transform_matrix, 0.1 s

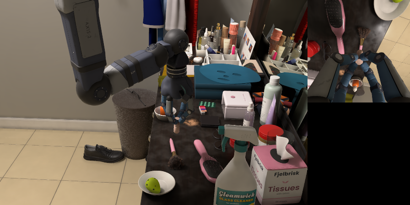R 282 -68 152, 5 -1 -100, -20 98 -2, 13, tips 0 -13 146, 14 0 146, 0 16 146, -14 0 146. Base. Camera -490 -733 720, 63 63 -45, 71 -71 0
matrix: -0.979 -0.196 0.052 0.282 -0.197 0.980 -0.011 -0.068 -0.048 -0.021 -0.999 0.152; gripper: 0.013; thumb: 0.000 -0.013 0.146; index: 0.014 0.000 0.146; middle: 0.000 0.016 0.146; ring: -0.014 0.000 0.146
base: 0.000 0.000 0.000

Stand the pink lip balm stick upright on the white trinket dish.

matrix: -0.979 -0.196 0.052 0.282 -0.197 0.980 -0.010 -0.068 -0.049 -0.020 -0.999 0.152; gripper: 0.000; thumb: 0.000 -0.006 0.142; index: 0.002 0.000 0.140; middle: 0.000 0.004 0.139; ring: -0.002 0.001 0.140
base: -0.043 -0.018 0.000
